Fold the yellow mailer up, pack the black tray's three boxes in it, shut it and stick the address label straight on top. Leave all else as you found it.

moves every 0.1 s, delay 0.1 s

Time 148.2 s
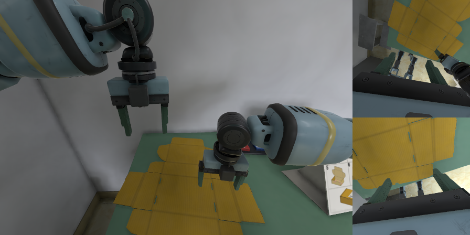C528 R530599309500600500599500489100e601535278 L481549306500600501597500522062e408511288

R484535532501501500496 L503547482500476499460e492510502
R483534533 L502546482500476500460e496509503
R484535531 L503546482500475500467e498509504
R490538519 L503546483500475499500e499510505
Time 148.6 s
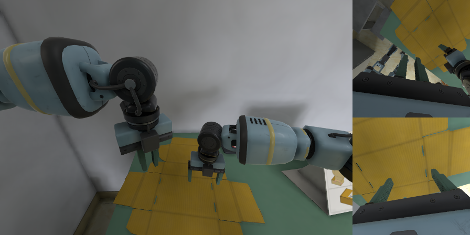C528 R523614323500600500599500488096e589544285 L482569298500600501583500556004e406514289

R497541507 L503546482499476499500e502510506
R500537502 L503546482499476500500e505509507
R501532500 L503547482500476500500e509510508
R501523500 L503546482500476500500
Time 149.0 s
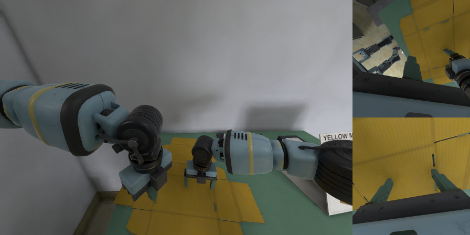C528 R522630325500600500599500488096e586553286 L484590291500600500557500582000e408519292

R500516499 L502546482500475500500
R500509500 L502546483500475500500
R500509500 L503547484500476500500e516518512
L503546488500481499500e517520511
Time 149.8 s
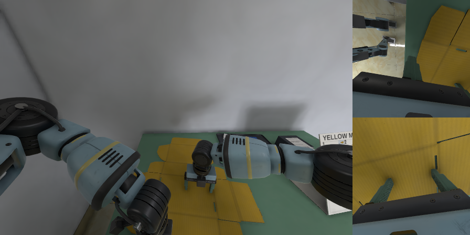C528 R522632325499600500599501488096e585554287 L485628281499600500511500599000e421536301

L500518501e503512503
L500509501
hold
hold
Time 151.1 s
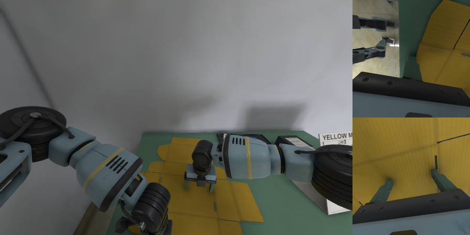C527 R522632325499600501599501488096e585554287 L485632284500600500512500599000e420539302

R500516500 L500495507514500498500
R500516500499499499500 L501493507517500498500e512490500
L502490508517500498500e513490500
L503487510515500498500e509490500
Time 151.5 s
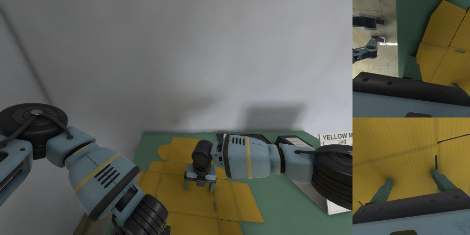C527 R522632325499600500599501488096e585554287 L485630285502598520512480597000e424536302

L503485512508500498500e503488497
L503486511499500499500
L501493503491500501500
L500503493486500502500
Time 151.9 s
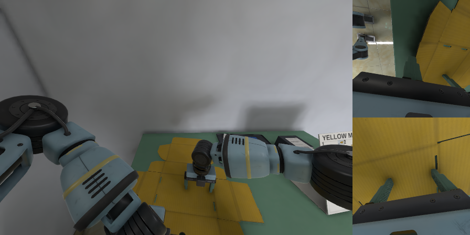C527 R522633326499600501599501488096e585555287 L485625286503597525512475596000e423532301

L500516490483500502500
L500523495483500501500
L500517505492500500500
L501505513503500499500
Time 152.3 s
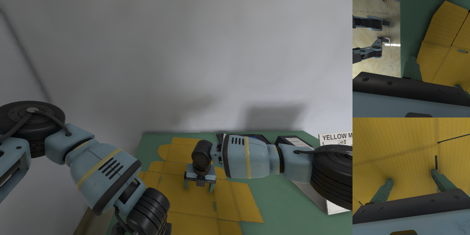C528 R522633325499600500599501488096e585554287 L485631283500600502512498599000e420539302

L502496512512500499500
L501490511518500498500e511489499
L502487513520500497500e512486499
L503484516519499497500
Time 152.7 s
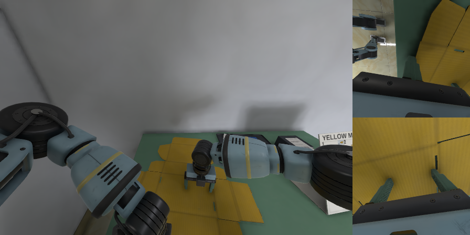C527 R522633326499600501599501488096e585555287 L485629286502598520512480597000e424535302

L503482519514499498500
L504481523508499499500
L505483528499499500500
L505486532492500501500
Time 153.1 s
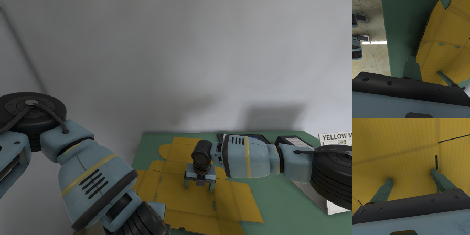C527 R522632326499600501599501487096e585555287 L485622291503594534512466593000e423529300

L505491535487504502500
L504495534484508503500
L504499531485512503500
L503503527488515503500
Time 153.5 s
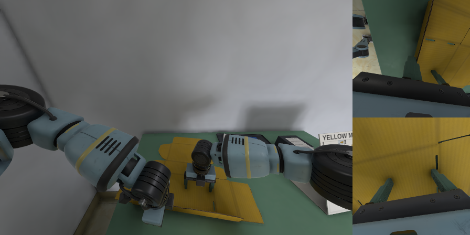C528 R522632326499600501599501488096e585554287 L487617303502599514520486597000e418528299

L503508524491518502500
L501508520493520502500
L495491509496526501500e496499499
L487473498498533500500e483486492
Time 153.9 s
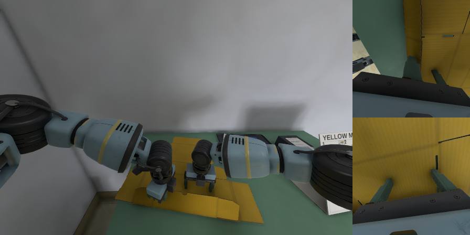C528 R522632326499600501599501487096e585554287 L488619311500600500547500588000e417532300

L478471482500535500500
L471482469501535500500
L467497462500532500500
L466504465500530500500
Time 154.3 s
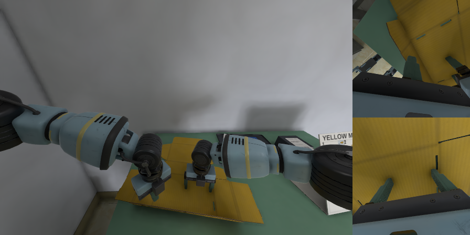C528 R522633326499600501599501488096e585555287 L477610301500600500584500554000e403528294

L469516473499530500500e473506488
L475528483499530501500
L482539495499531501500
L488543503500530500500
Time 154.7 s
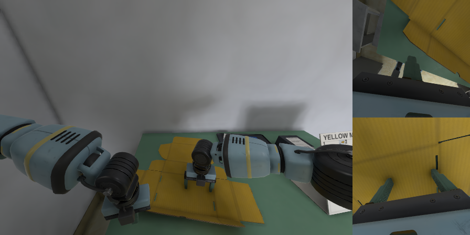C528 R522632326499600501599501488096e585554287 L465617290500600500599500511000e394533291

L493531504500519500500
hold
L500501501500501500500
hold
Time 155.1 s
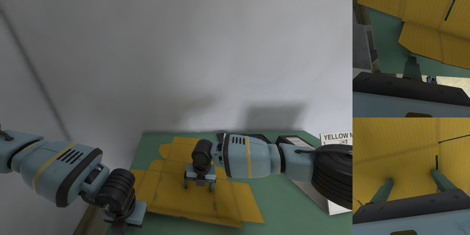C528 R522632325499600501599501488096e585554287 L463628291500600501599500488000e394538292

hold
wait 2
L500501503
L501501504
hold
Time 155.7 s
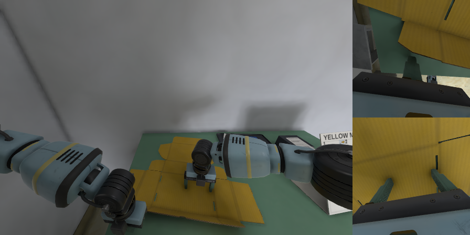C528 R522632325499600501599501488096e585554287 L462628291500600501599500488000e394538292

hold
hold
L500496514
L500492527
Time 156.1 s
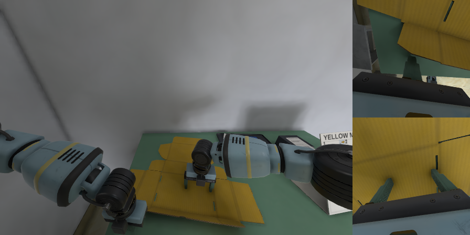C528 R522632326499600501599501488096e585554287 L463627293500600501599500488000e394537292

L501491533e504492500
L502492534499500500500
L508492535
L514493533
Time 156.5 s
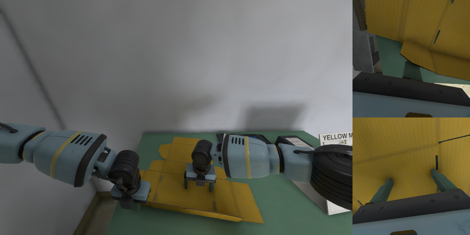C528 R522632326499600501599501488096e585554287 L464624308500600500599500488000e396536293

L522492528
L529493520
L534496510
L535500501e533497511
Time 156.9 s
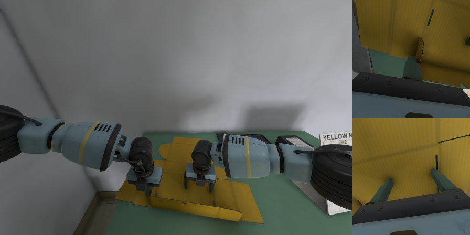C528 R522632326499600501599501488096e585554287 L476620316500600500599500488000e407536297

L533505492e530498509
L529509486
L524514486
L519517488
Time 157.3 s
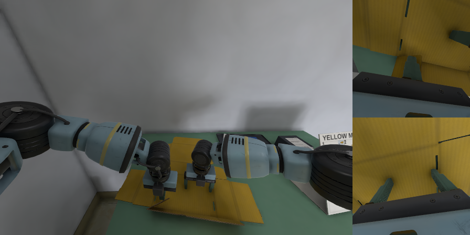C528 R522633326499600501599501488096e585554287 L488624311500600500599500488000e419537301

L512515490
L505509493
L498488506500500500500
L492468520
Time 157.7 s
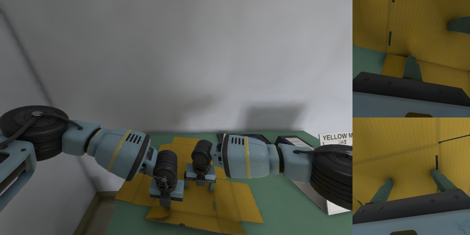C528 R522633326499600501599501488096e585554287 L491625309500600500599500488000e422538302

L488456524
L484455522e482476491
L479465527
L475477535
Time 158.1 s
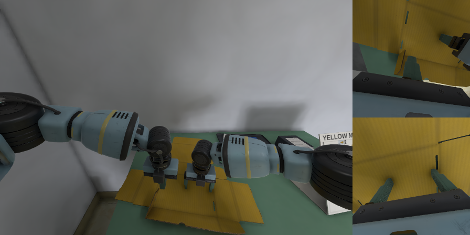C528 R522632326499600501599501488096e585554287 L484607319500600500599500488000e413529298

L472491540
L471501544
L471512544
L473519543
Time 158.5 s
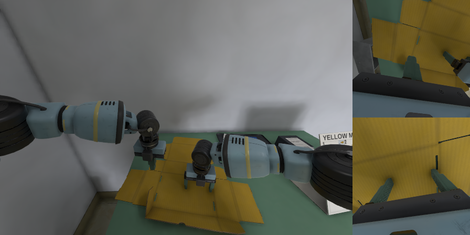C528 R522632326499600501599501488096e585554287 L472606336501600500599499488000e408533297

L473523543
L474524542e506516505
L478527536500500501500
L483531528
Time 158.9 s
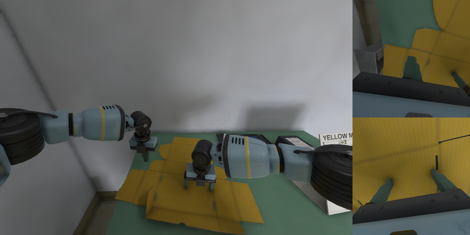C528 R522632326499600501599501488096e585554287 L461616353500600499599500488000e410541300

L490538516
L497540506
L501532501
L501522501
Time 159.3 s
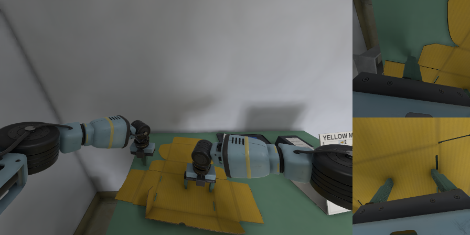C528 R522632326499600501599501488096e585554287 L458631357500600499599500488000e413550301

L501511501
hold
L500507501
hold
L501506502
L505504506
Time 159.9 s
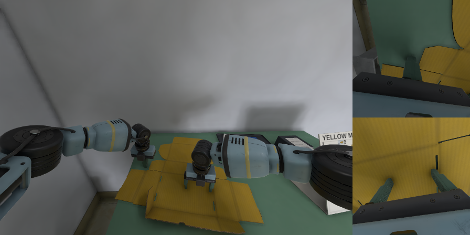C527 R522633326499600501599501488096e585555287 L458632358500600500599500488000e413551302

L510501510500501500500
L513501509
L511501504
L506501501
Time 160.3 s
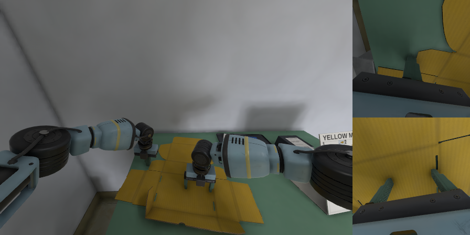C528 R522632326499600501599501488096e585554287 L462632360499600500599501488000e418552302

L504501500
L504501500
hold
hold
L504500500499500495500
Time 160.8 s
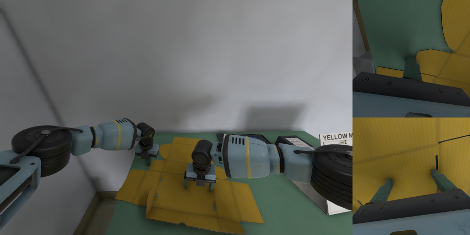C528 R522632326499600501599501488096e585554287 L462632360499600500599501488000e418552302

L504498500498500490500
L505496499497501484500
L506495499497501479500
L508492499497500476500
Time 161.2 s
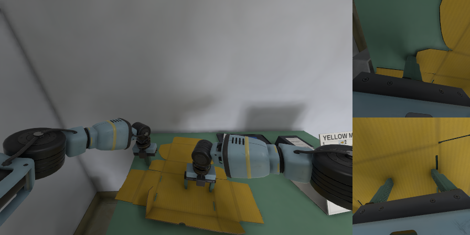C528 R522632326499600501599501488096e585554287 L462631360515599498598484487000e410555300

L510489498496500477500
L513486498497500482500
L517484498498501488500
L521483497499501499500e506489503
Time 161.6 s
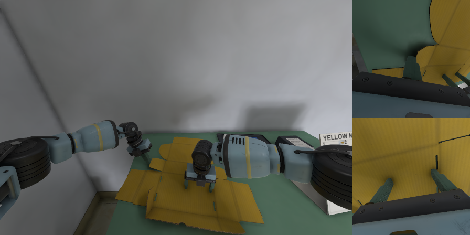C528 R522632326499600501599501488096e586554287 L464625360542590495590457489000e404558298

L526484497501501509500e517479507
L530488496502501516500e529477511
L533494496502501520500e541478512
L533501497502501521500
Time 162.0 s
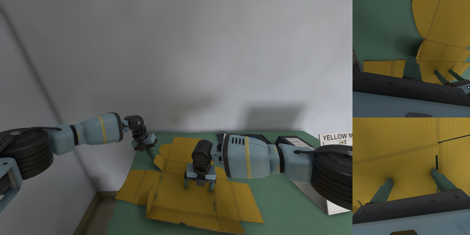C527 R522632326499600501599501488096e585555287 L473616359528596497595471488000e414548302

L531506498502500519500
L527504498503500515500
L525509498502500511500
L522514498
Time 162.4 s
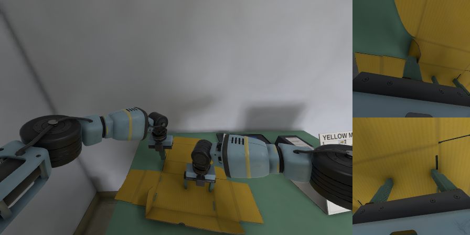C528 R522632326499600501599501488096e585554287 L486618356503600500599497487000e433546304

L517519499500500502500
L510521500
L505521500
L502518501
